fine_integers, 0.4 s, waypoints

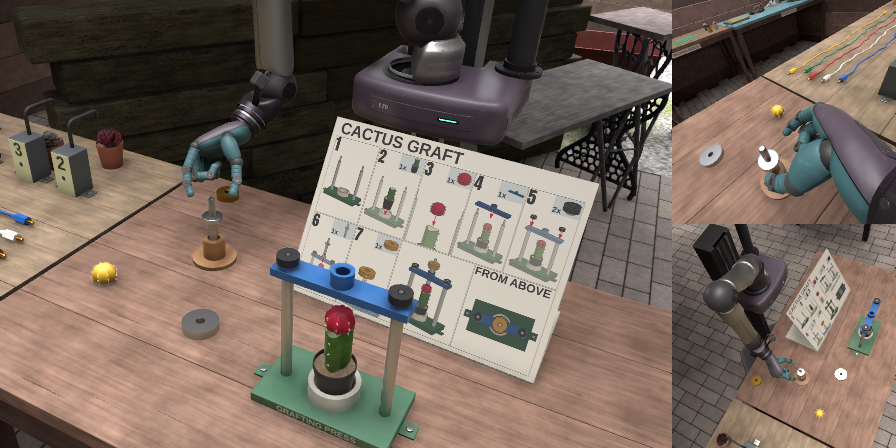R 361 -260 945, 62 37 -69, 51 -86 0, 38, tips 15 10 124, 15 83 125, 6 43 74, -10 40 66, -21 39 59. Base. Camera 1140 333 1479, -78 -35 -52, -44 90 5
36058,-25954,94474,-26127,-7192,-11106,3842,1498,991,12438,1540,8329,12549,642,4336,7399,-997,4005,6576,-2144,3930,5926,0,0,0

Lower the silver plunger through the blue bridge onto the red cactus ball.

38197,-24334,91153,-26248,-7135,-11112,3785,1495,999,12439,1542,8347,12549,644,4352,7368,-1002,4002,6564,-2088,3859,5860,-7,-4,2
